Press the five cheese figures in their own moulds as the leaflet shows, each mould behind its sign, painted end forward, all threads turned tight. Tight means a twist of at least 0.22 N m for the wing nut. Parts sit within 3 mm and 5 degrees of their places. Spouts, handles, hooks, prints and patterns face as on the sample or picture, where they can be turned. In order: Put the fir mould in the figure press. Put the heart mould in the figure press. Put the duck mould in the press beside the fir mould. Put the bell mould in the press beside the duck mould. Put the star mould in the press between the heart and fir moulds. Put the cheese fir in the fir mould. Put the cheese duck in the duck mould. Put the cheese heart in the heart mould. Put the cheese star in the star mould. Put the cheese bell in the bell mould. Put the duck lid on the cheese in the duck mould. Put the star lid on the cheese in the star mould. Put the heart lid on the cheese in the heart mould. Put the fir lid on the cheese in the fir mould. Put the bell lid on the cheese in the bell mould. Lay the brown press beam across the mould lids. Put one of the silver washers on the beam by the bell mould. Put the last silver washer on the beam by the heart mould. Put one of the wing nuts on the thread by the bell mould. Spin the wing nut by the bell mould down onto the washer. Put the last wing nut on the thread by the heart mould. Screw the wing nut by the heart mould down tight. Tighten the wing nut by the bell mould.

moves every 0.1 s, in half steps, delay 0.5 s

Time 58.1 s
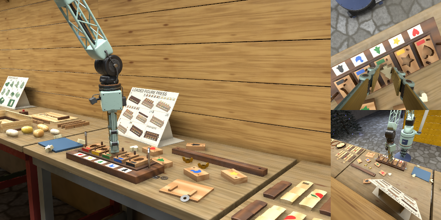C510 R447593581502600507476494597039e392417522

R498490499
R499480497
R501472498
R505462504
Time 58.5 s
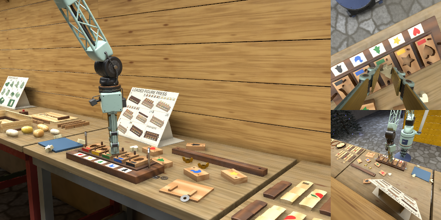C510 R447594582502600507476494597038e393418523

R511452514500500496500
R525454528497500488500
R538464543496498479500
R555484559495498472500
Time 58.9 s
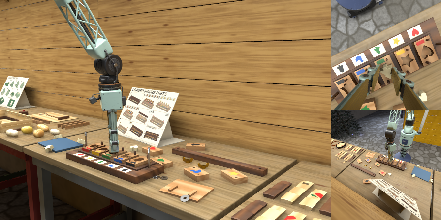C510 R447591581502600507476494597038e392417522

R560500566495498467500
R558522567495498467500
R549538557496498470500
R533558539499498478500
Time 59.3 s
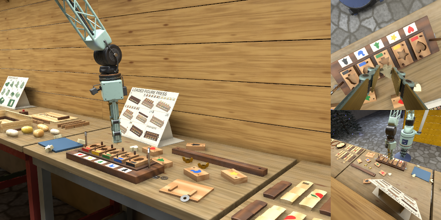C510 R451582586508600506476496597038e388413521

R520572524500498485500
R509574509
R502566501
R499550497
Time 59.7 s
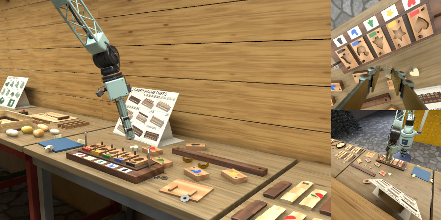C510 R463583599528596502474506596038e386419530

R498536499
R499524502
R500516500
R500510500
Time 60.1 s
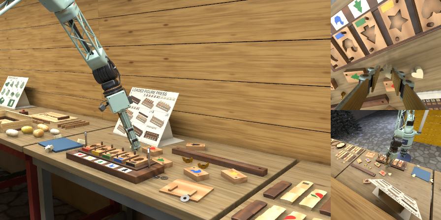C510 R467598603535594501474509596038e388429540

hold
R500500500
hold
R500500500500500500514
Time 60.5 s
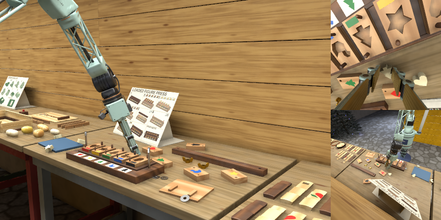C510 R467605603536593502474508596038e390434543

hold
hold
hold
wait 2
R500498500
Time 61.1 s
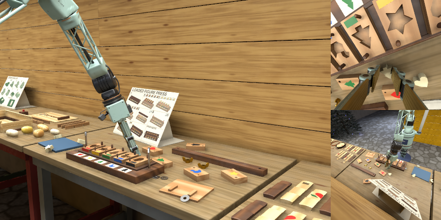C510 R467606603536593502474508596038e391435543

R496488500
R492478499
R492468499500498504500
R495466498499496508500
R501474498495494515500
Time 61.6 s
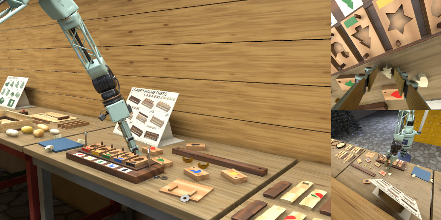C510 R467606603536593502474508596053e391435543

R504486500495490522500
R509496500495488526500
R510496498497484531500
R509500500498482534500
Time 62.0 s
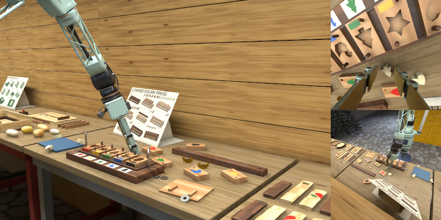C510 R465602603535594502473508596053e389432542

R509504500498486530500
R504504500499490522500
R502502501501494512500
hold
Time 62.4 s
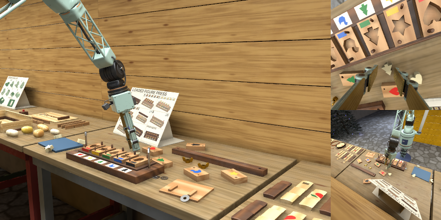C510 R466598603522597500466507594053e393432538

hold
hold
R502508501
R502516501500502500500
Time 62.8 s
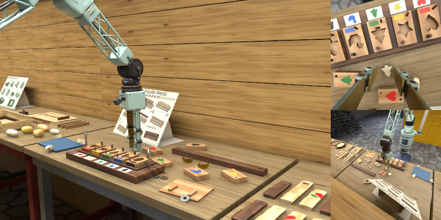C510 R467597603502600499455501589053e402439537

R500528500
R500532500
R500526500
R500518500
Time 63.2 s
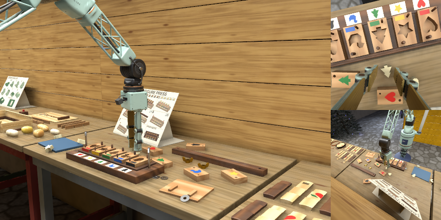C510 R467598603500600500454500589053e403439536

hold
hold
hold
hold
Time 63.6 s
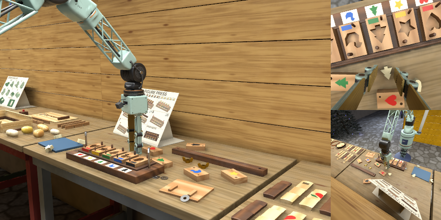C510 R467603603500600500455500589053e405442538

hold
R500500500500500500483
hold
hold
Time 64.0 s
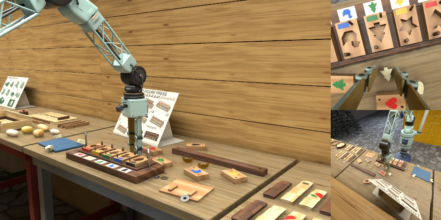C510 R467605603500600500455500589053e405443538

hold
hold
hold
R500492500
R500480500
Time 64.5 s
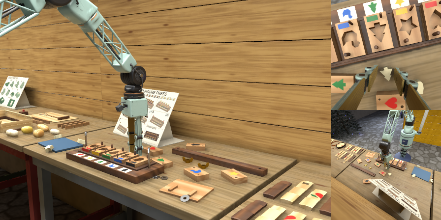C510 R467605603500600500455500589048e405443538

R495454496
R490426489
R475410473
R456418456
R441444441
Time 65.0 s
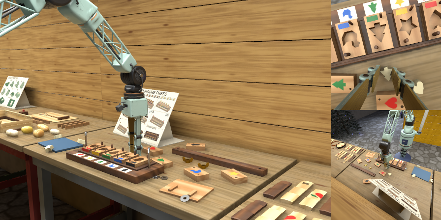C510 R468605603500600500455500589038e405443538

R432472432
R436496437497502503500
R448510446
R464514462
